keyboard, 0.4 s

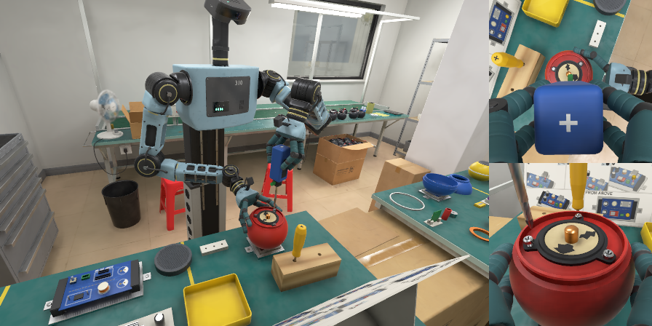R 87 514 637, 56 31 -77, -81 1 -58, 112, tips 19 -63 131, 19 66 130, -19 71 128, -19 -69 129. L 123 305 648, -26 93 -25, -67 1 74, 35, tips 19 25 130, 19 -27 130, -19 -26 131, -19 26 131. Base. Camera 614, 2 43 90, 100 -4 0

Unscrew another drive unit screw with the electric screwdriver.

R> x14 L> a6 f1 s52 x15
